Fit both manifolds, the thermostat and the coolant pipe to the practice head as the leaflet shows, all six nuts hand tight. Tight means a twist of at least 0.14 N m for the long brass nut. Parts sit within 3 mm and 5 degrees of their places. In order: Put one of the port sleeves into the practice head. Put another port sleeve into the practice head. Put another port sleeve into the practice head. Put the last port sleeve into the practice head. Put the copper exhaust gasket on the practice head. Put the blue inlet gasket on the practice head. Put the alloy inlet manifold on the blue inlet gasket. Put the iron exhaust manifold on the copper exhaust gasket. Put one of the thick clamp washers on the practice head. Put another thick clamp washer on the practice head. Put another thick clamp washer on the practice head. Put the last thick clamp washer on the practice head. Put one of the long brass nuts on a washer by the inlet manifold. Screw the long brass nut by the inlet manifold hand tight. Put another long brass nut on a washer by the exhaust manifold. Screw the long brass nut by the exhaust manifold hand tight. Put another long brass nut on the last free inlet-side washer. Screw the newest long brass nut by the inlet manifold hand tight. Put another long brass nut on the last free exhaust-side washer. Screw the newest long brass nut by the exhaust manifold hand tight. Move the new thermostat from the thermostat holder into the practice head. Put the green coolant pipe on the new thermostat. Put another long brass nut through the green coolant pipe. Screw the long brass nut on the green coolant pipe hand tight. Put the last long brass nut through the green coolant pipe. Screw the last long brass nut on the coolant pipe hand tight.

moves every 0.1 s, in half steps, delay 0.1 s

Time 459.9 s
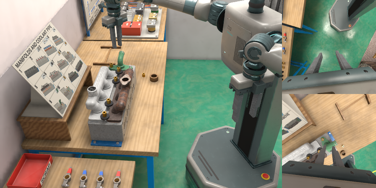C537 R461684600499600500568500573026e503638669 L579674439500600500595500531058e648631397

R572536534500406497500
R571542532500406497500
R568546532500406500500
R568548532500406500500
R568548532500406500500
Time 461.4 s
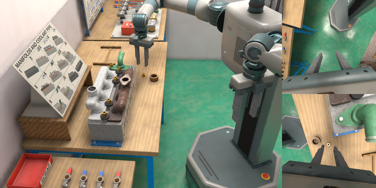C537 R491725614500600500410500543040e522655693 L579674439500600500595500531058e648631397

R501536501
hold
hold
hold
hold
R503500500500480500500
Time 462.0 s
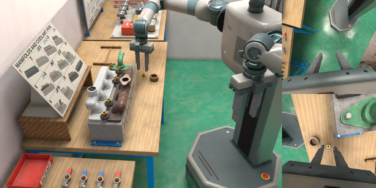C537 R491731614500600500408500540040e522657693 L579674440500600500595500531058e648631397

R503502500500456500500
R503506500499434499500
R503508500499422499500
R504508501500416500500
R504508501500414500500
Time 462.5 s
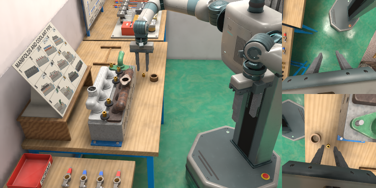C537 R492732614500600500401500510040e522658693 L579674440500600500595500531058e648631397

R504508501500414500500
R503510500500412500500e496498496
R503510500500412500500
R503510500500414500500
R503516500500422500500
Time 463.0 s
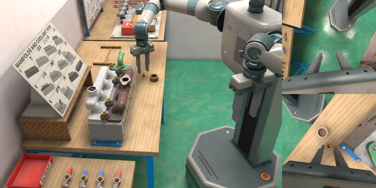C537 R492735614500600500413500450040e522658693 L579674440500600500595500531058e648631397

R503524500500432500500
R503530500500454500500
R501532501
R501522501
R501512501500498500460
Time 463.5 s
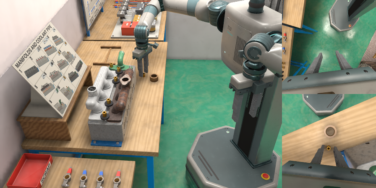C537 R492740614500600500442500419040e522660693 L579674440500600500595500531058e648631397

hold
hold
hold
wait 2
R501470501500494500500
R501438501500484500500
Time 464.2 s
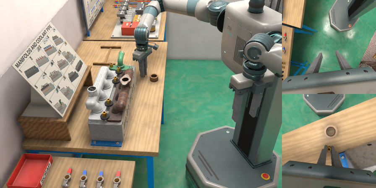C537 R492741614500600500443500418016e522660693 L579674440500600500595500531058e648631397

R500410500500462500500
R498398496500440500500e494462497
R492394488500422500500e485458489
R486396479500414500500
R477402468500412500500
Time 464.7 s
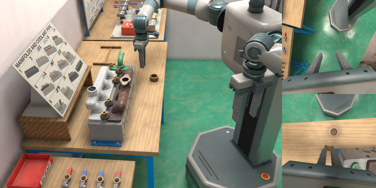C537 R491723613500600500475500403016e522654693 L579674440500600500595500531058e648631397

R470408462500410500500
R462416452500410500500
R458422445500410500500
R453428438500410500500e445470433
R450436436500412500500
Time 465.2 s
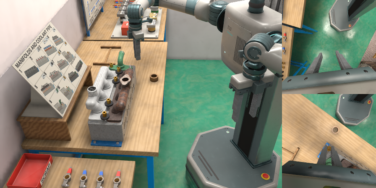C537 R484705604500600499537499407016e514648685 L579674440500600500595500531058e648631397

R452456437501424501500
R456478441500442503500
R471506460500464503500
R485526478499482501500
R495526493
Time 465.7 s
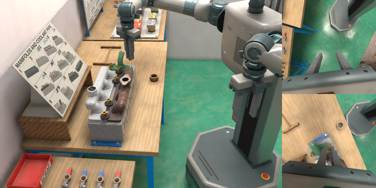C537 R475700592500600500574500432016e504645672 L579674439500600500595500531058e648631397

R500516500
hold
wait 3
R501500501
R501502501
R501506501
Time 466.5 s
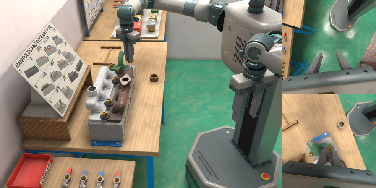C537 R475703592500600500575500434016e504647671 L579674439500600500595500531058e648631397

R501510501
R503512503
R503512503
R503512503
R501512501
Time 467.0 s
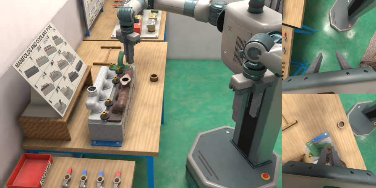C537 R475705592500600500575500434016e504648672 L579674439500600500595500531058e648631397

R501512501
R501514501
R501514501
R501512501
R501510501
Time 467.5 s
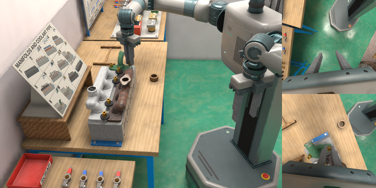C537 R475707592500600499575500434016e504649672 L579674439500600500595500531058e648631397

R501504501
hold
hold
R500500503500546500500
R500500503500594500500e498496496
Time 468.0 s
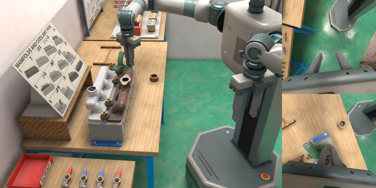C537 R475709592500600499574500433016e504650672 L579674439500600500595500531058e648631397

R500500503500628500500
R500500503500642500500
R500500503500646500500e498494496
R500500503500648500500
R500500503500648500500
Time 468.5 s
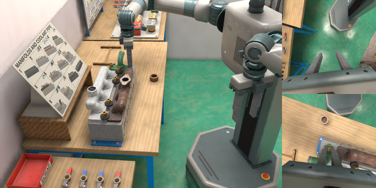C537 R475709592500600500493499400016e504649672 L579674439500600500595500531058e648631397

R500500503500648500500
R500500503500648500500e498494496
R500500503500648500500
R500500503500648500500
R500500503500650500500
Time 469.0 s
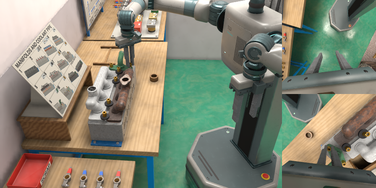C537 R475709591500600500410500456016e504648672 L579674439500600500595500531058e648631397

R500500503500650500500
R502500504500648500500e500496500
R502500504500648500500
R502500504500648500500
R502500504500648500500
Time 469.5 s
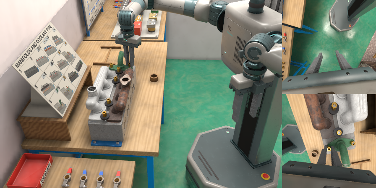C537 R475709591500600500417500556016e504648671 L579674439500600500595500531058e648631397

R502500504500648500500
R500500503500648500500e500494500
R500500503500648500500
R501500501500650500500
R501500501500650500500
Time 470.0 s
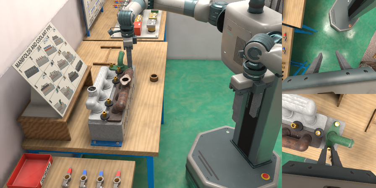C537 R475709592500600500507500600016e504647672 L579674439500600500595500531058e648631397

R501500501500648500500
R501500501500646500500e498494496
R501500501500646500500
R501500501500640500500
R501500501500602500500
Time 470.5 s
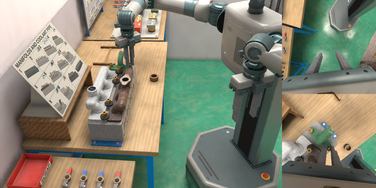C537 R475709592500600500590500543016e504647672 L579674439500600500595500531058e648631397

hold
R501500501500522500500
hold
hold
hold
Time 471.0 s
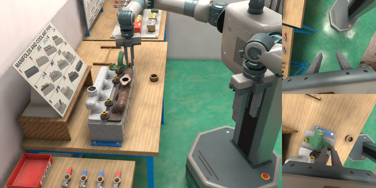C537 R475709592500600500599500510016e504646672 L579674439500600500595500531058e648632397

R500500500500500500515
R500500500500500500509
hold
R501500501
R503498503500474500500
R503498503500428500500
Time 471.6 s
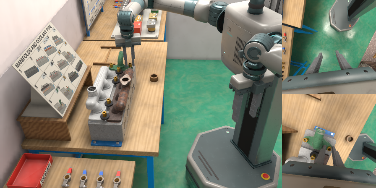C537 R475709591500600500599500510025e504647671 L579674439500600500595500531058e648632397

R501498501500386500500
R501498501500362500500
R500498500500352500500e499500499
R501498501499350501500
R501498501499348501500
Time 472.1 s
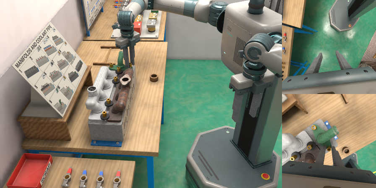C537 R475709592501600500567500574025e504648671 L579674439500600500595500531058e648632397

R501498501500348500500
R501498501500348500500
R501500501500350500500e497504494
R501500501500350500500
R501498501500348500500
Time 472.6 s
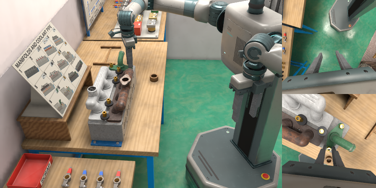C537 R475709592500600500467500594025e504648671 L579674439500600500595500531058e648631397

R501498501500348500500e498500496
R501498501500348500500
R501498501500348500500
R501498501499348499500
R501500501499348499500e500498500
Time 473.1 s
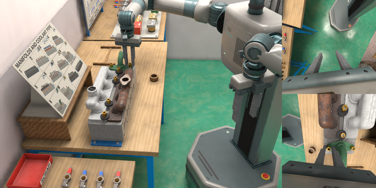C537 R475709592500600500401500515025e504649671 L579674439500600500595500531058e648632397

R501500501500350500500
R501498501500350500500
R501498501500348500500
R501498501500348500500
R501498501500348500500
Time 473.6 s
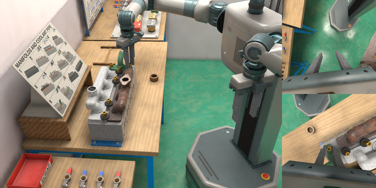C537 R475709592500600500440500420025e504649672 L579674439500600500595500531058e648632397

R501498501500348500500e497502494
R501498501500348500500
R501498501500348500500
R501500501500350500500
R501500501500374500475e498500496 Le497500500
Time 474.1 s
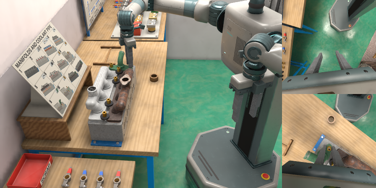C537 R475709592500600500542499409025e504650671 L579674439500600500595500531058e648631397

R501500501500420500500
R500498503
hold
R500498503501522501500
R500498503501568501500
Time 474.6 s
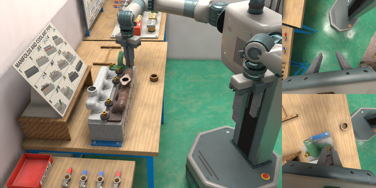C537 R475709591501600500584499446016e503650671 L579674439500600500595500531058e648631397

R500498503501610501500
R500498503501632501500
R500498503501642501500e500494500
R501498501501644501500
R501498501501646501500
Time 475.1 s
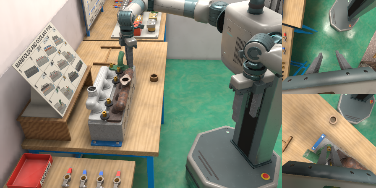C537 R475709591500600500531500405016e503650671 L579674439500600500595500531058e648631397

R501498501501646501500
R501498501501644501500
R501498501500644500500e500496500
R501498501500644500500
R501498501500646500500
